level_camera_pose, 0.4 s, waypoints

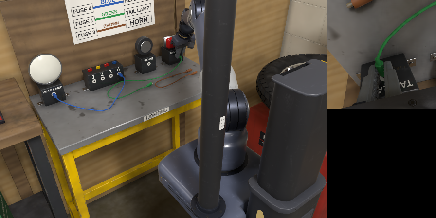R 52 637 1412, -21 93 31, -83 0 -55, 11. Base. Camera 1541, -2 56 83, 100 4 0
R513659603479593531417500445011 B500500500

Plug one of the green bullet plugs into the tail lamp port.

R511659606479593531417499445000
